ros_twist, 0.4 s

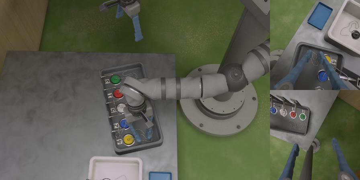R 569 -164 236, 0 0 -100, 8 -100 0, 124. L 721 211 67, 7 39 -92, 98 -20 0, 23. Camera 905 540 1278, -19 -39 -90, -87 49 -3

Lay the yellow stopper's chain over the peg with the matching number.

right_twist: {linear: {x: 0.000, y: 0.000, z: 0.000}, angular: {x: 0.00, y: 0.00, z: 0.00}}
right_gripper: {position: 0.124}
left_twist: {linear: {x: 0.000, y: 0.001, z: -0.046}, angular: {x: 0.00, y: 0.00, z: 0.00}}
left_gripper: {position: 0.023}
